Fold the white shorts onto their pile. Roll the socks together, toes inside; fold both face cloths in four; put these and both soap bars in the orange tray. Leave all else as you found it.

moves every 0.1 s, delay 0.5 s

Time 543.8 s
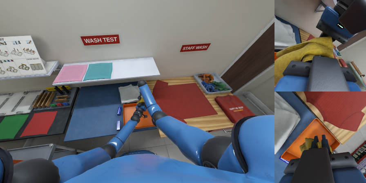C552 R524697380530596501586474457014e531637303 L518690375544506590575443467021e454653261 E494552

hold
hold
hold
hold
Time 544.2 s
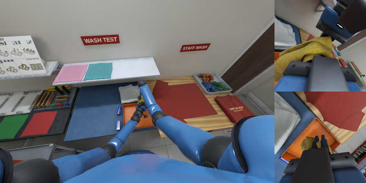C552 R524697380529596501586474457010e531637303 L518690375544506590575443467015e454653261 E494552

hold
hold
hold
hold
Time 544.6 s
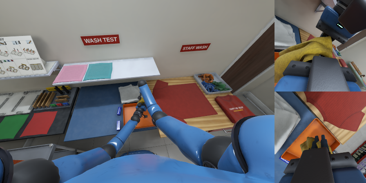C552 R524697380529596501586474457010e531637303 L518690375544506590575443467015e454653261 E494552

hold
hold
hold
hold
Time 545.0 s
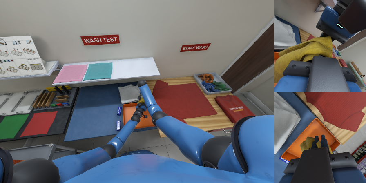C552 R524697380529596501586474457010e531637303 L518690375544506590575443467015e454653261 E494552

hold
hold
hold
hold
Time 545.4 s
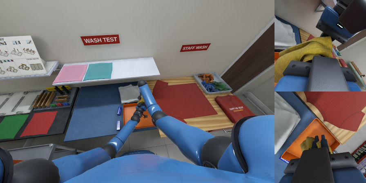C552 R524697380529596501586474457010e531637303 L518690375544506590575443467015e454653261 E494552

hold
L501498500
L500498498
L498497495
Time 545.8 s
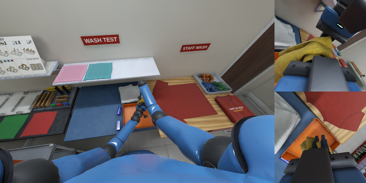C552 R524697380529596501586474457010e531637303 L518690375544506590575443467015e454653261 E494552

L497498492
L496498490
L496499490
L496499490
L496499490
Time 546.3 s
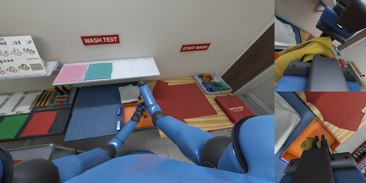C552 R524697380529596501586474457010e531637303 L518690375544506590575443467015e454653260 E494552

L496499490
L495500491
L496499493
L498499495
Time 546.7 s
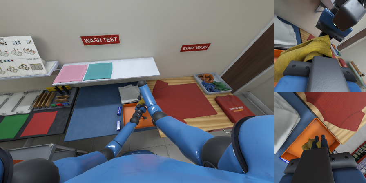C552 R524697380529596501586474457010e531638303 L516689371544506590575443467015e451654256 E494552

L499500497
hold
hold
hold
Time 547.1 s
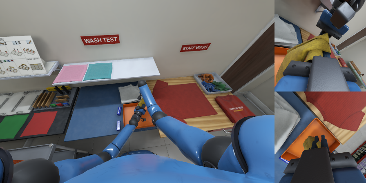C552 R524697380529596501586474457010e531638303 L514689367544506590575443467015e449655252 E494552

hold
hold
hold
hold
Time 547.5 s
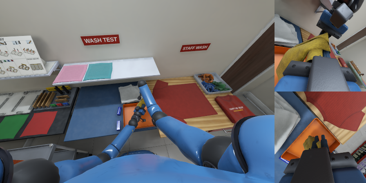C552 R524697380529596501586474457010e531638303 L514689366544506590575443467015e448656251 E494552

hold
hold
hold
hold
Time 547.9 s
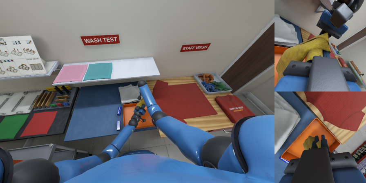C552 R524697380529596501586474457010e531638303 L514689366544505590575443467015e448656251 E494552

hold
hold
hold
hold
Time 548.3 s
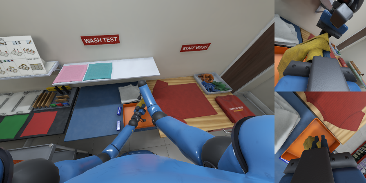C552 R524697380529596501586474457010e531638303 L514689366544506590575443467015e448656251 E494552

hold
hold
hold
hold
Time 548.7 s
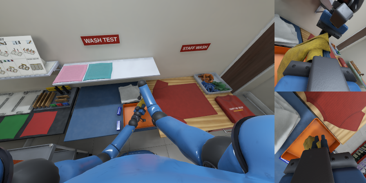C552 R524697380529596501586474457010e531638303 L514689366544505590575443467015e448656251 E494552

hold
hold
hold
hold
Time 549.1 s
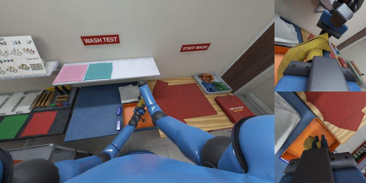C552 R524697380529596501586474457010e531638303 L514689366544506590575443467015e448656251 E494552

hold
hold
hold
hold
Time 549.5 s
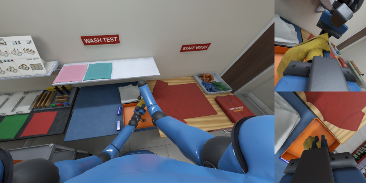C552 R524697380529596501586474457010e531638303 L514689366544506590575443467015e448656251 E494552

hold
hold
hold
hold
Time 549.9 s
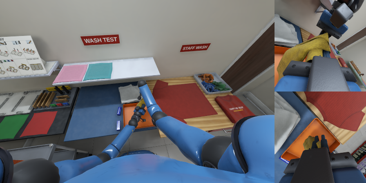C552 R524697380529596501586474457010e531638303 L514689366544506590575443467015e448656251 E494552

hold
hold
hold
hold
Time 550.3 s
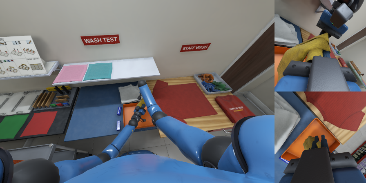C552 R524697380529596501586474457010e531638303 L514689366544506590575443467015e448656251 E494552

hold
hold
hold
hold
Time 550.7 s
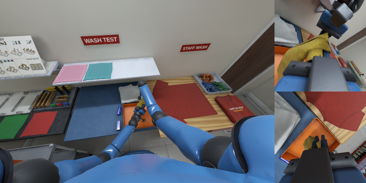C552 R524697380529596501586474457010e531638303 L514689366544505590575443467015e448656251 E494552

hold
hold
hold
hold
hold
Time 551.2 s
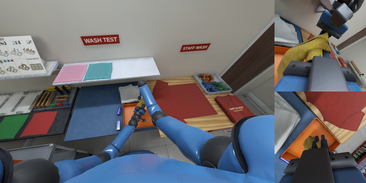C552 R524697380529596501586474457010e531638303 L514689366544506590575443467015e448656251 E494552

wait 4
L502500502499500498497
L504500506498500497500
L505500510498500496500
L505500512498500496500
L506500512498500495500
L506500511497500494500
L505500509497500494500
L503501506497499493500
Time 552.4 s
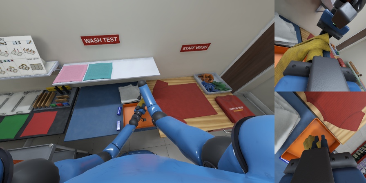C552 R524697380529596501586474457010e531638303 L515689368544506590573440468015e449655252 E494552

L501500503494499488500
L500499501491499482500
L500499501489498477500
L500499501487498473500
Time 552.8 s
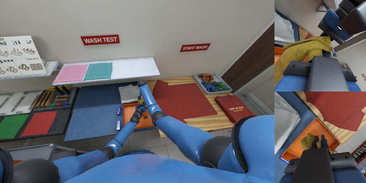C552 R524697380529596501586474457010e531638303 L517689373544505589568434470012e452654258 E494552

L500499501486498472500
L500500501486498471500
L500499500486498471500
L500499500486498471500
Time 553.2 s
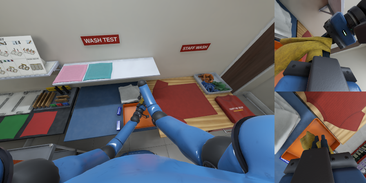C552 R524697380529596501586474457010e531637304 L518689374544505590551417480012e453654260 E494552

L500499501487498471500
L499499501487498471500
L499499501486498471500
L499499501486498472500
